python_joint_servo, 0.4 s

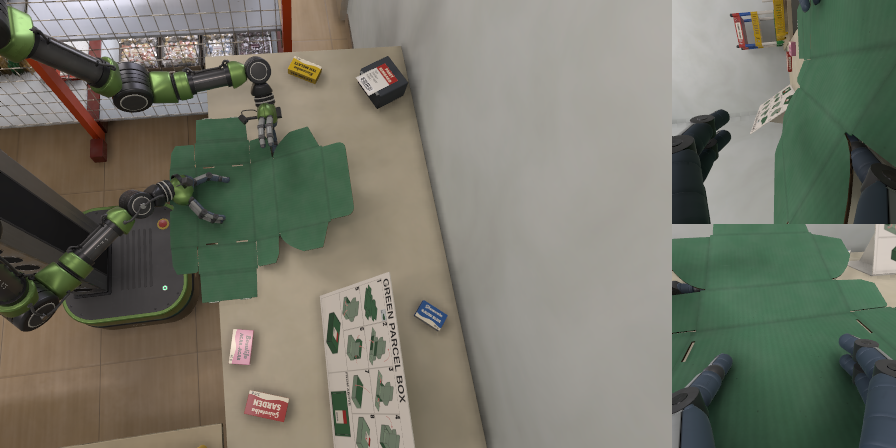R joints -47 -19 105 -43 -22 149, 464 -9 818, 90 -18 -38, -17 -98 7, 111, tips 0 -64 146, 12 64 147, -12 66 146. L joints 10 25 65 48 -90 -104, 625 93 895, 2 -100 -6, 19 6 -98, 113, tips 0 67 145, 12 -63 147, -12 -63 147. Torso joints 596. Base. Camera 623 -535 2103, 12 30 -95, 99 -14 8
right.servo_j([-0.824, -0.336, 1.833, -0.758, -0.383, 2.594])
right.gripper.move(0.111)
right.move_thumb(0.000, -0.064, 0.146)
right.move_index(0.012, 0.064, 0.147)
right.move_middle(-0.012, 0.066, 0.146)
left.servo_j([0.170, 0.440, 1.132, 0.830, -1.563, -1.819])
left.gripper.move(0.113)
left.move_thumb(0.000, 0.067, 0.145)
left.move_index(0.012, -0.063, 0.147)
left.move_middle(-0.012, -0.063, 0.147)
torso.move(0.596)
base.move(0.000, 0.000, 0.000)

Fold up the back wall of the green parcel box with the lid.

right.servo_j([-0.817, -0.327, 1.810, -0.742, -0.392, 2.586])
right.gripper.move(0.114)
right.move_thumb(0.000, -0.069, 0.145)
right.move_middle(-0.012, 0.060, 0.148)
left.servo_j([0.205, 0.245, 1.461, 0.928, -1.508, -1.995])
left.gripper.move(0.108)
left.move_thumb(0.000, 0.061, 0.146)
left.move_index(0.012, -0.064, 0.147)
left.move_middle(-0.012, -0.064, 0.147)
